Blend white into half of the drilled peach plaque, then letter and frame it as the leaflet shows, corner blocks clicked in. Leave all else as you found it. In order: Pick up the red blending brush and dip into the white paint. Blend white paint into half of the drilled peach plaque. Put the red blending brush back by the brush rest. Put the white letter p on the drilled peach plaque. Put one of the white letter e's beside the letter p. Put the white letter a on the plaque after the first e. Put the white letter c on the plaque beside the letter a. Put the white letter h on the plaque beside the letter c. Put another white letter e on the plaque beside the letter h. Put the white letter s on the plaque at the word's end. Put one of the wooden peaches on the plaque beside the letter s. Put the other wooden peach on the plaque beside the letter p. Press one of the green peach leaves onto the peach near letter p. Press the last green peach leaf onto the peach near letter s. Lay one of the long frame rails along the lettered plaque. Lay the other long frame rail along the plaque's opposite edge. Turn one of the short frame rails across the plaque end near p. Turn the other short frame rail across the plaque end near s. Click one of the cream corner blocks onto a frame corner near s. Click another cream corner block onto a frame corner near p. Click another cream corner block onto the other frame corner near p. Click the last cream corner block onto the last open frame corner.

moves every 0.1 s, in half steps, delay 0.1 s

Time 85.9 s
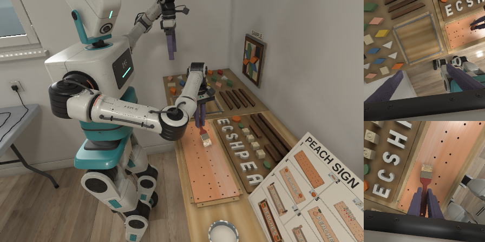C534 R510641446500600499408500461016e487587376 L482581523500600500493500400128e441548576

R499478416505492504500e488480407
R499484398506492505500
R498484397505492506500
R498486397504490505500
R498486397504490505500
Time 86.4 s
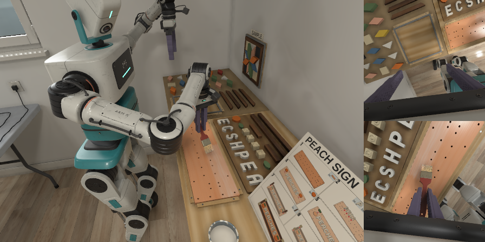C534 R510634425497600505411500455016e483582354 L482581523500600500493500400128e441548576

R498486397505492504500
R500486397505492504500
R500486397504492505500
R499486398504492505500
R498486397505492504500
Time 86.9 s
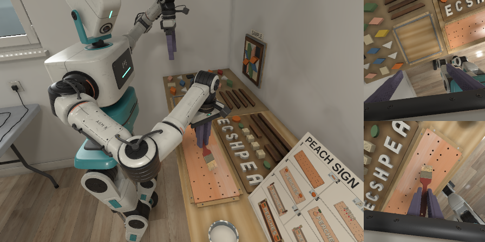C534 R510631397494599510415500447016e470580332 L482581523500600500493500400128e441548576

R498484397505492504500
R499484398505490504500
R499484398504490502500
R498486397502492503500
R499488396504492505500
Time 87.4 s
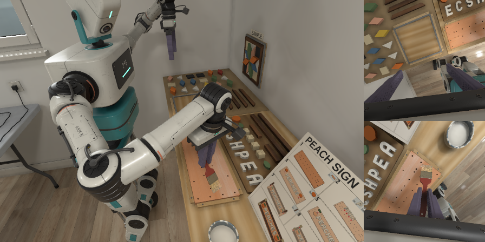C534 R509626366489598515420501440016e453576317 L482581523500600500493500400128e441548576

R500490397505492504500
R499492398505492504500
R498494401502492503500
R499496408502492503500
R498498431501494502500
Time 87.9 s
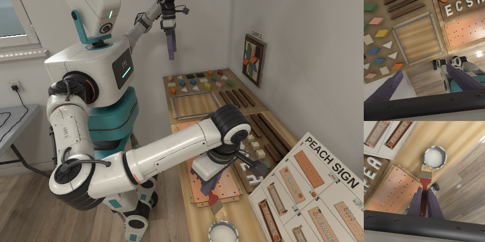C534 R509624341484597519425501434016e448574313 L482581523500600500493500400128e441548576

R499500458498496501500
R498500481498498501500
hold
R503500500
hold
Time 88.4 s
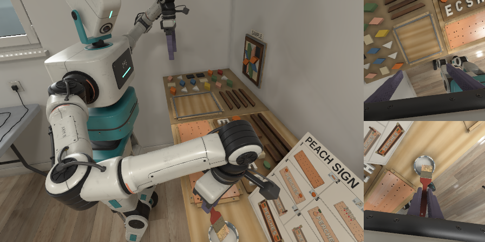C534 R509623330482596519427500432016e447573313 L482581523500600500493500400128e441548576

hold
R500512500
R498526501
R498542501
R498550501
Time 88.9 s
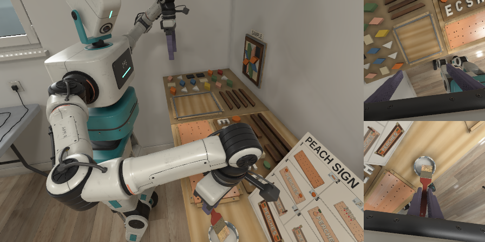C534 R509626330482597519427500432016e447574313 L482581523500600500493500400128e441548576

R500544500
R500530500
R501504502
R501476502
R500454500
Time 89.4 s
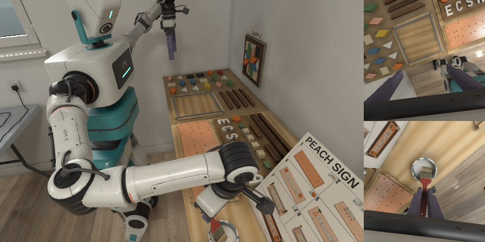C534 R509635330482597519427500432016e446576313 L482581523500600500493500400128e441548576

R498448504
R492458523496504498500
R488474547494510495500
R481492572490516493500
R476506591490520493500
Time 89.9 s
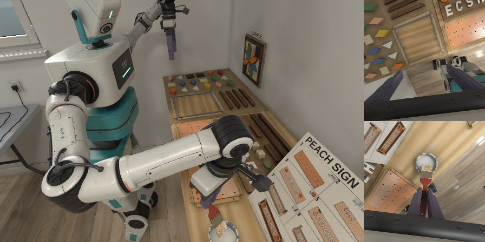C534 R507624338487598516423500436016e444574311 L482581523500600500493500400128e441548576

R473520598488522491500
R474528595488524491500
R474542589488524491500e513510508
R477554582488522494500
R480552567491518494500
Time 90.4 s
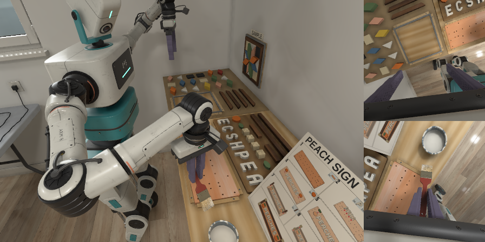C534 R501630361497600506412500452016e444576312 L482581523500600500493500400128e441548576

R484546552494512495500
R488538541496506498500
R493530538
R494518552
R491506572
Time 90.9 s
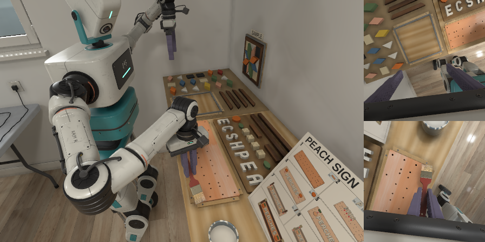C534 R497642375500600500408500461016e450582316 L482581523500600500493500400128e441548576

R488500584
R488500587
R488502587
R488500587
R487500590503500500500
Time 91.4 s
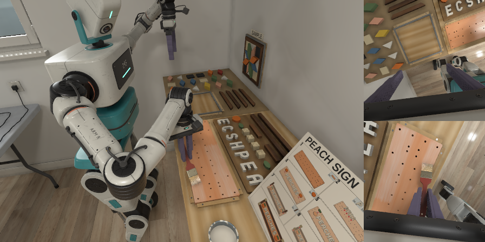C534 R493643399500600500408500461016e468588332 L482581523500600500493500400128e441548576

R487502590
R487502590
R489500588e544502575
R489500588e539502578
R487500590 L500500500
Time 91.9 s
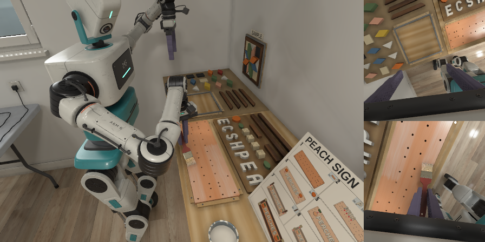C534 R490643421500600500408500461016e478591349 L482581523500600500493500400128e441548576

R486502588
R488498581
R494480555e520476550
R499466518e516458515
R509474466e501470462
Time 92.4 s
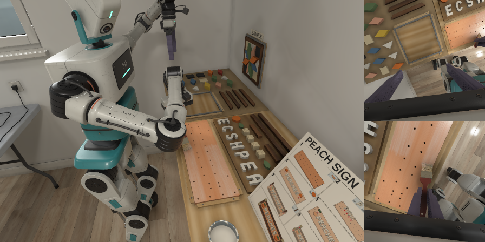C534 R487642442500600500408500461016e485590369 L482581523500600500493500400128e441548576

R519492418500500500500
R523500398
R524500395
R524500395
R524500395
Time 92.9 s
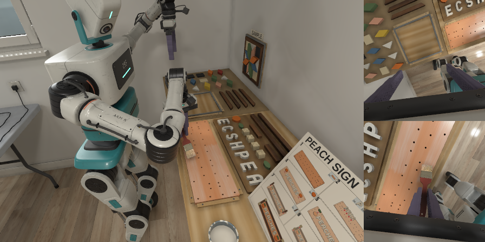C534 R492638420500600501408501461016e478585344 L482581523500600500493500400128e441548576

R524502395
R522502396
R522500396
R522500396
R524500399
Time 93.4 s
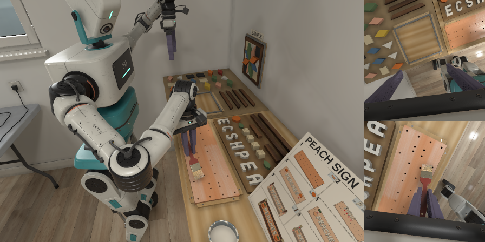C534 R499639391500600501408500460016e461581324 L482581523500600500493500400128e441548576

R523500408
R516500431
R508500457
R504502479
hold
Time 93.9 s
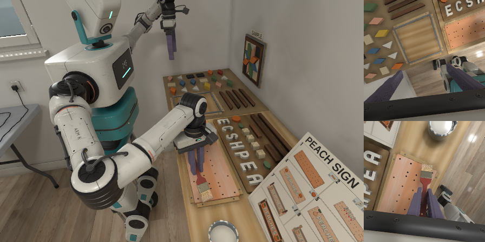C534 R503639372500600501408500460016e452579317 L482581523500600500493500400128e441548576

R500500500
hold
hold
hold
hold
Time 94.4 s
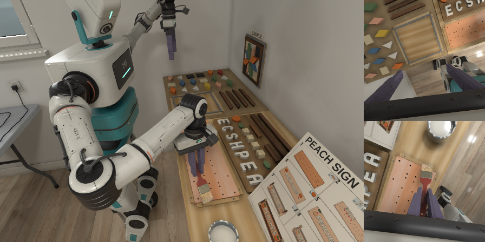C534 R503639372500600500408500460016e452579317 L482581523500600500493500400128e441548576

hold
hold
R499510508
R496520518
R495522534
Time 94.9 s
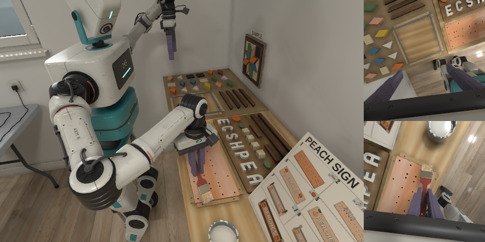C534 R503640373500600500408500461016e453580318 L482581523500600500493500400128e441548576

R493516548
R490510567e540506530
R488504584e550506540
R488500591e554516552
R487500590e552518556
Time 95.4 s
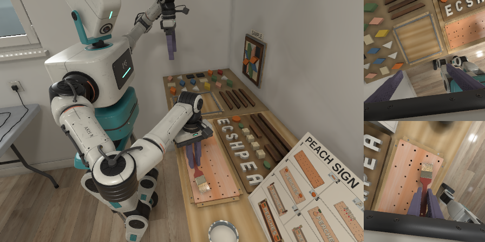C534 R501643388501600500408500461016e462582324 L482581523500600500493500400128e441548576

R487500590
R487500590503500500500
R486502591
R487502590
R487500590
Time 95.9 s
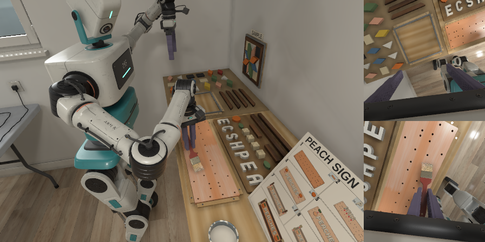C534 R497643415500600500408500461016e478587346 L482581523500600500493500400128e441548576

R488500591
R488500591
R486498588
R488488577
R493478558
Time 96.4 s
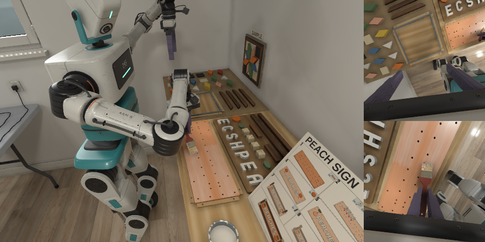C534 R494643437500600500408500461016e485589364 L482581523500600500493500400128e441548576

R499472506503498500500
R507472452504494502500e496470445
R514476415505492504500e485462404
R514480399506492505500e471474394
R514484395506490505500e458484394
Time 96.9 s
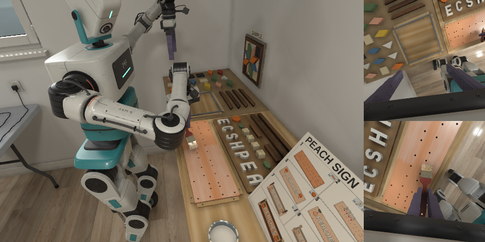C534 R494637434499600503410501457016e485583359 L482581523500600500493500400128e441548576

R514484395504490505500e452492406
R514484395504492505500e447490412
R514486395504492505500
R515484394505490504500
R515484394505490504500
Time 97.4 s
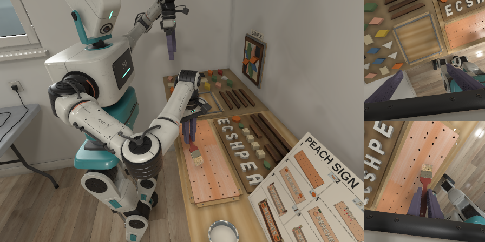C534 R498632406495600508414500450016e471579333 L482581523500600500493500400128e441548576

R515484394505492504500
R515484396505492504500
R515484396504490505500
R515486394502490503500
R515484394504492502500
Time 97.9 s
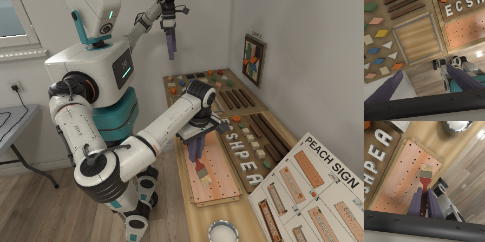C534 R503627374489598514419500441016e452575316 L482581523500600500493500400128e441548576

R514486395505492504500
R514488395505490504500
R515490394502490503500
R516494398502490503500
R514496405502492503500
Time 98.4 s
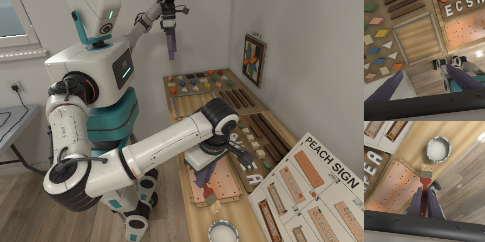C534 R507624345485597518424500435016e446573312 L482581523500600500493500400128e441548576

R509498428502494503500
R506500455
R504500479
R501500494497498500500
hold
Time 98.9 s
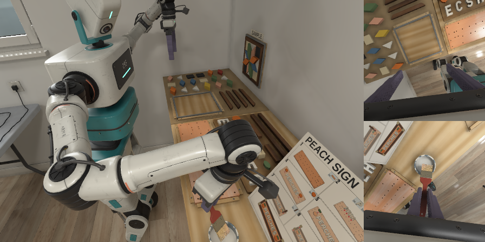C534 R509623331482597519427500432016e447572313 L482581523500600500493500400128e441548576

hold
R501514502
R501528502
R500542503
R498550501
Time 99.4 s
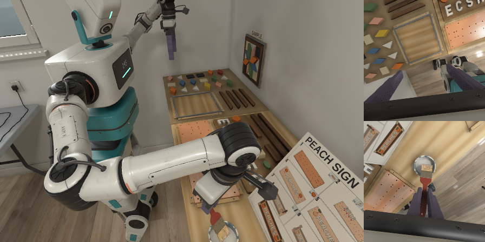C534 R509627331482597519427500432016e447573313 L482581523500600500493500400128e441548576

R500544500
R500530500
R500504500
R500476500
R501454502
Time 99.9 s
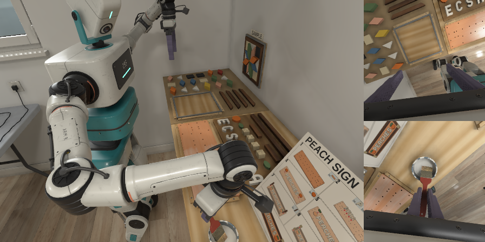C534 R509635331482597519427500432016e446575313 L482581523500600500493500400128e441548576

R501448504
R504458525499504498500e503484500
R506474551495510496500e503488500
R509492576490516493500
R514508595488522491500
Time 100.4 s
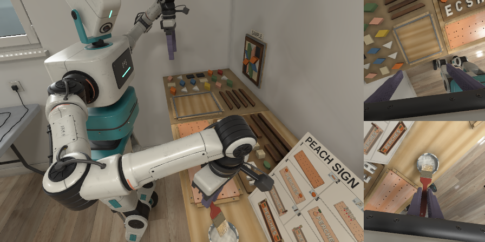C534 R510624339486598516423500436016e447572313 L482581523500600500493500400128e441548576

R516520601488522491500
R514528599488522491500
R512542593488522491500
R514552585488522491500
R512552573490518493500
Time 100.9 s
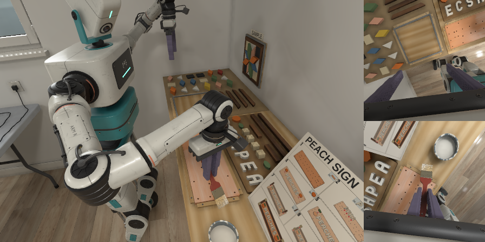C534 R513631363496600507413500451016e454575317 L482581523500600500493500400128e441548576

R509544558491514494500
R502538543
R498532537
R493518550
R490506570500500500500
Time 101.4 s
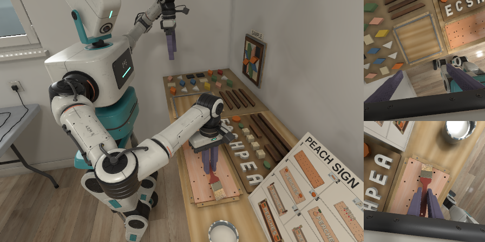C534 R514643379500600500408500460016e463582326 L482581523500600500493500400128e441548576

R488502581e540504540
R488500587
R487500590
R487500590
R489500588
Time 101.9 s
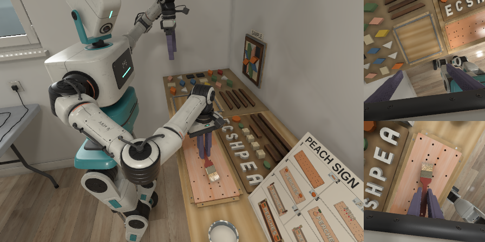C534 R511643402500600500408500460016e475584339 L482581523500600500493500400128e441548576

R489500588
R487502590
R486502588
R486500588
R489500588
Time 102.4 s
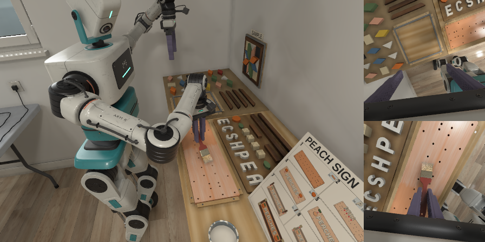C534 R508644424500600500408500460016e482586354 L482581523500600500493500400128e441548576

R489500588
R488498584
R490482557
R494466519
R501474464
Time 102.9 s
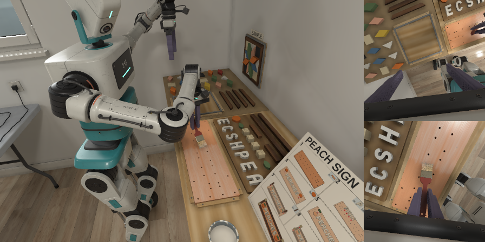C534 R504641446500600500408500460016e487585374 L482581523500600500493500400128e441548576

R506492418
R506500395
R506502391
R505502394
R505500394
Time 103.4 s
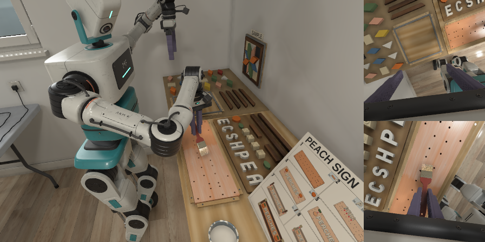C534 R506639423500600501408501460016e480585349 L482581523500600500493500400128e441548576

R507500392
R507500392
R507502392
R507502392
R506500398
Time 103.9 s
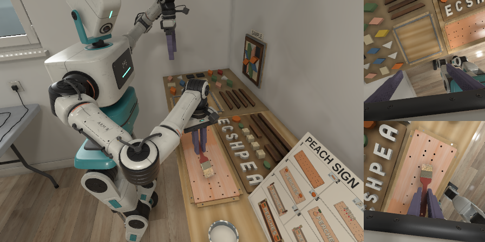C534 R508639393500600501408500460016e466582328 L482581523500600500493500400128e441548576

R505500406
R504500429
R504500455
R502500479
hold
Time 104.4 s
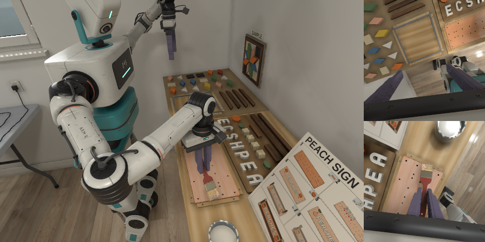C534 R509639374500600501408500460016e457580320 L482581523500600500493500400128e441548576

hold
R500500500
hold
hold
hold
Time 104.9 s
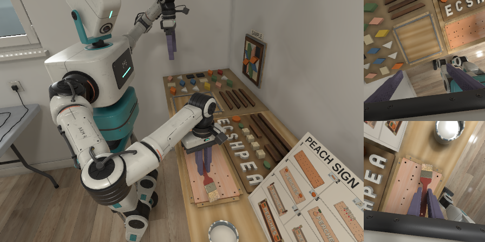C534 R509639374500600500408500460016e457580320 L482581523500600500493500400128e441548576

hold
hold
R500510507
R499518516
R496520528
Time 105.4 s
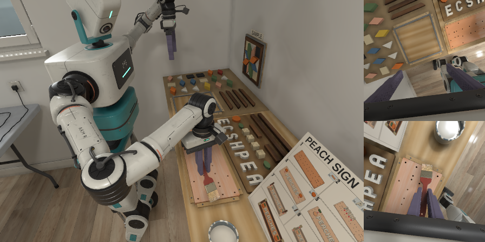C534 R509640374500600500408500460016e457580320 L482581523500600500493500400128e441548576

R494516542
R491510562
R489504576e539508536
R487500582e544506542
R488500584
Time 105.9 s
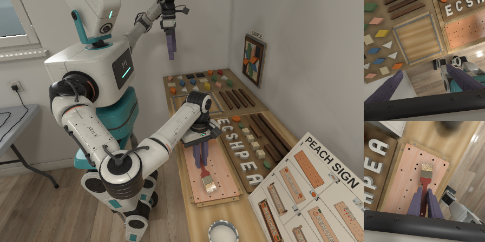C534 R507644388500600500408500461016e464584327 L482581523500600500493500400128e441548576

R488500584
R490500583
R490502583
R487502582
R487500582
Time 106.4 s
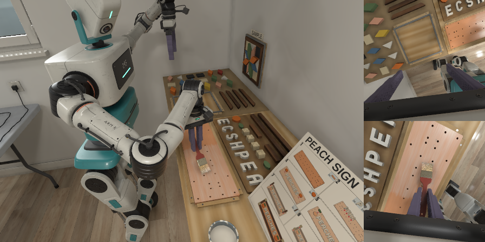C534 R503644413500600500408500461016e477587345 L482581523500600500493500400128e441548576

R490500583
R490500583
R488500584
R488500584
R489498578
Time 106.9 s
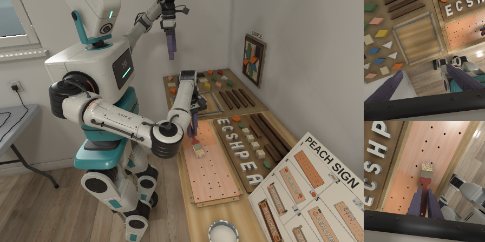C534 R500644433500600500408500461016e484588361 L482581523500600500493500400128e441548576

R493480560
R494462539
R497460522e512464519
R497470512e512456509
R499484506e507472502
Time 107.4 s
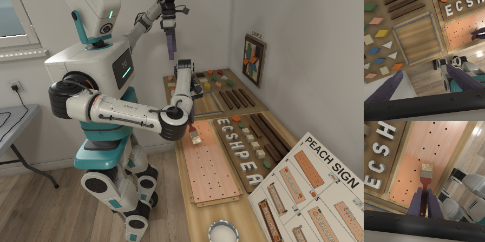C534 R498637448500600500408500460016e488584374 L482581523500600500493500400128e441548576

hold
hold
R500500500
hold
hold
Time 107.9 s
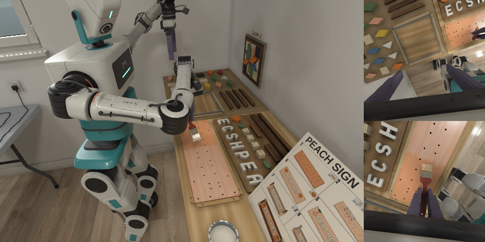C534 R498635448500600500408500460016e489581375 L482581523500600500493500400128e441548576

hold
hold
hold
hold
hold
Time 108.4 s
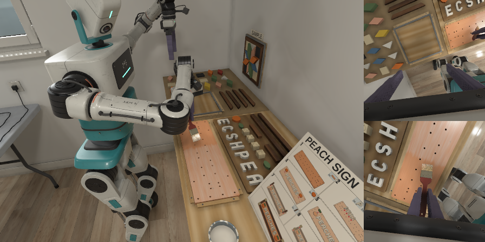C534 R498635448500600500408500460016e489581375 L482581523500600500493500400128e441548576

R500498497
R501498484499498498500
R505496466496494498500
R509496436493488498500e497476452
R513494410491484494500e492460426
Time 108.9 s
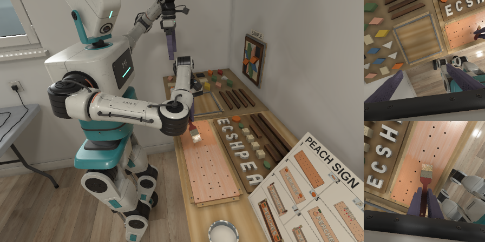C534 R499635445501600499409501459016e488580372 L482581523500600500493500400128e441548576

R514490395491482494500
R513490390489482496500
R514492389488480494500
R516492391488480494500
R516494391488482494500
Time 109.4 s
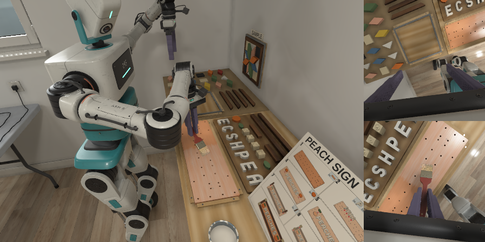C534 R503633414509599491419501442016e481572345 L482581523500600500493500400128e441548576

R516498391487482492500
R516504391488480491500
R516506391490480490500
R516508391491480492500
R516510391491480492500
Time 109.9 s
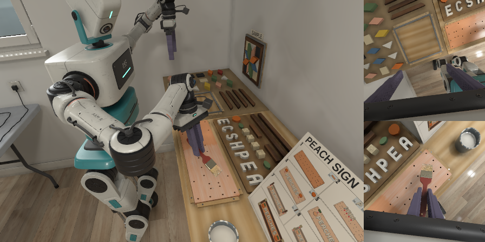C534 R507633384519597484431501428016e464571324 L482581523500600500493500400128e441548576

R515510394490480490500
R515510394490482490500
R517510392493482490500
R517510392493480490500
R515510394493480488500
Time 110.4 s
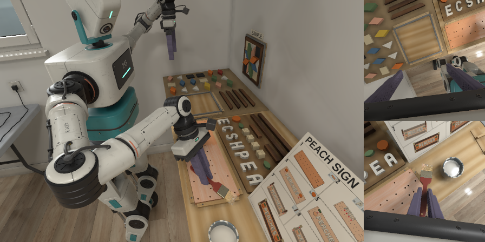C534 R512636354530593481446501416016e440570309 L482581523500600500493500400128e441548576

R516510395493480488500
R516508395493480488500
R518508394493480488500
R516510395494480489500
R516512395496480488500
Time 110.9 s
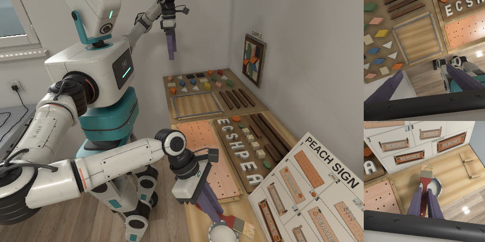C534 R517639325544588483463501407016e419567305 L482581523500600500493500400128e441548576

R516514395496482488500
R515516396496482488500
R514518399498480487500
R514520399498480487500
R514520399498482487500
